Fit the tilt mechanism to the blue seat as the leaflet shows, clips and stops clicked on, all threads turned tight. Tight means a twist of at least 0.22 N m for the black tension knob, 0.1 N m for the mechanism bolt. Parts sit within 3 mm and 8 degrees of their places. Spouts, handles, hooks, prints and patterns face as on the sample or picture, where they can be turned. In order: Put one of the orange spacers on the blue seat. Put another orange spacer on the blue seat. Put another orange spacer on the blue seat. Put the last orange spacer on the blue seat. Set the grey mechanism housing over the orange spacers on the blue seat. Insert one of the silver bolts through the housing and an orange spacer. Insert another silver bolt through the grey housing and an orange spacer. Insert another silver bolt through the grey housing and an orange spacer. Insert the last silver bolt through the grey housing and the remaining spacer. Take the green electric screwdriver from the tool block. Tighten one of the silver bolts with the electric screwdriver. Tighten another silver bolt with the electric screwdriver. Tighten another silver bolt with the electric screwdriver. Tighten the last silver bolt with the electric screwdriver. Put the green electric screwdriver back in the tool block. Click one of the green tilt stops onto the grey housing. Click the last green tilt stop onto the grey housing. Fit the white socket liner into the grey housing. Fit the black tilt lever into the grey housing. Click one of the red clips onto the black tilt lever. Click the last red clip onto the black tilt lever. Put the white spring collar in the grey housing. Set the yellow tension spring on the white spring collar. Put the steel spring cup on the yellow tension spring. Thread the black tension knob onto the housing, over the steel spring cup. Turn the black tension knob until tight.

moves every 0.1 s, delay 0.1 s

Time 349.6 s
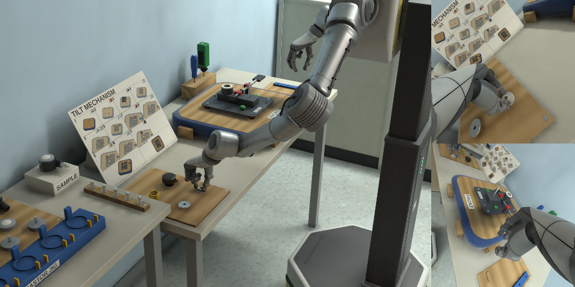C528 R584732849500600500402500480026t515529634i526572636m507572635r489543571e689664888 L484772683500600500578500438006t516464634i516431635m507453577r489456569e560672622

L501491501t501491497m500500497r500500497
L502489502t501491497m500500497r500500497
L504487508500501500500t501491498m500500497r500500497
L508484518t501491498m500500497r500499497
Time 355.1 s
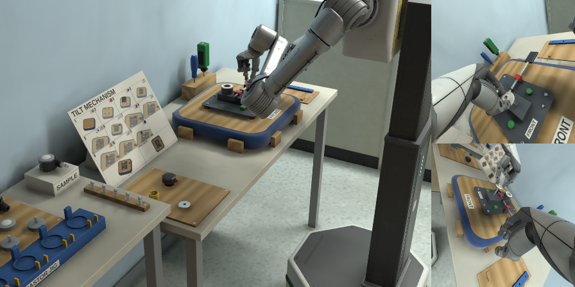C528 R585732849500600499402500480026t515529634i526572636m507572635r489543571e689664888 L530729812500600500552500415006t516464634i516430636m507452568r489454561e534703705

L500501498
hold
hold
hold
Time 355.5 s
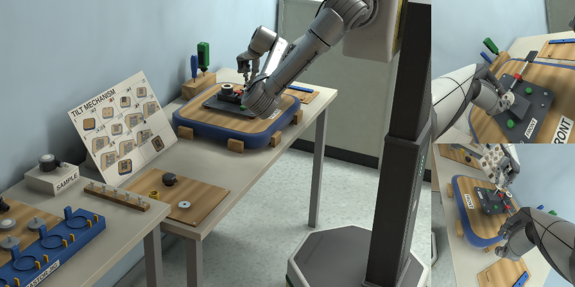C528 R585732849500600500402500480026t515529634i526572636m507572635r489543571e689664888 L530729811500600500552500415006t516463634i516430636m507452568r489454561e534703705

L500505499
L500513499
L501521499
L501525499
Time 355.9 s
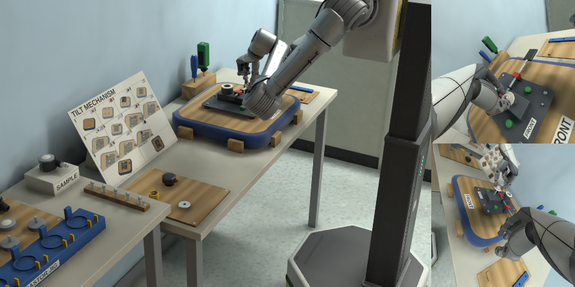C528 R585732849500600500402500480026t515529634i526572636m507572635r489543571e689664888 L530733812500600500552500415006t516463634i516430636m507452568r489454561e535704704

L501524498
L500520498500500500500
L500513498
L500507499
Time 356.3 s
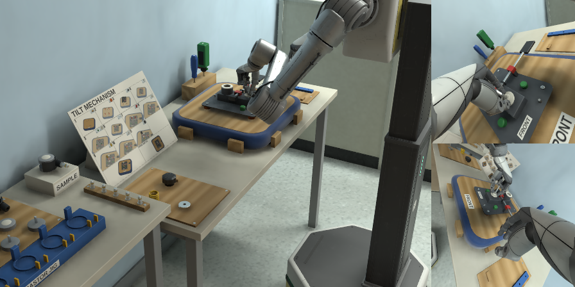C528 R585732849500600500402500480026t515529634i526572636m507572635r489543571e689664888 L530743812500600500552500415006t516463634i516430636m507452568r489454561e539706703

L501503499
hold
hold
Lt500493498i501509497m500500501
Lt499501500i501502499m500502504r500501504
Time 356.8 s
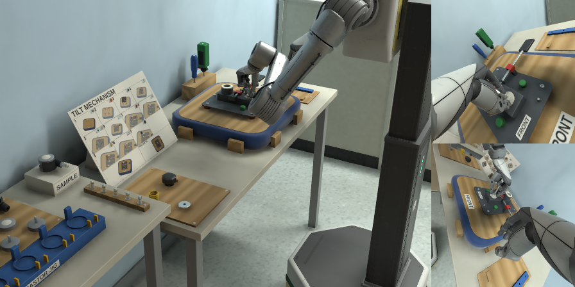C528 R585732849500600500402500480026t515529634i526572636m507572635r489543571e689664888 L530744812500600500552500415006t516463634i516430636m507452568r489454561e540707702

Lt498510501i500495500m500503507r500502509
Lt498512500i500492500m499501510r500501508
L500499499t498511500i499491500m499499509r500501506
Lt499505500i500496500
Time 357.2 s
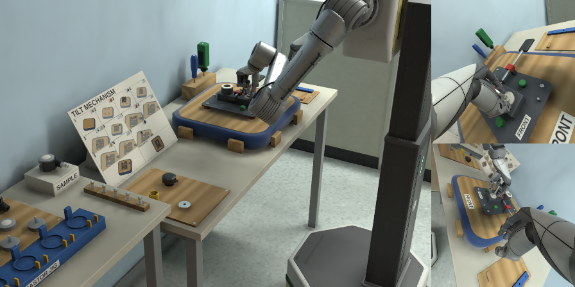C528 R585732849500600499402500480026t515529634i526572636m507572635r489543571e689664888 L530744812500600500552500415015t515472634i516426635m507454575r489456568e540707702

Lm500499503
Li500501500m500500501
L500496499
L500491498m500500499
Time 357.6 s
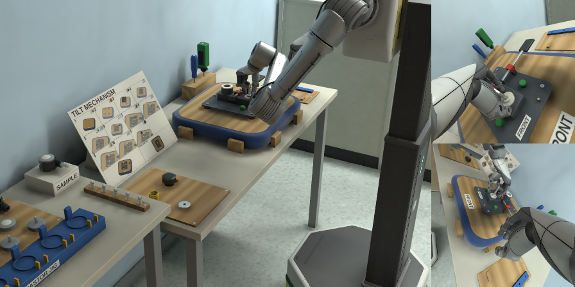C528 R585732849500600499402500480026t515529634i526572636m507572635r489543571e689664888 L530744812500600500552500415023t514477634i516421635m506453581r489457571e540707702

L500483498e492494503
L501474499e489491505
L500471499
L500472499
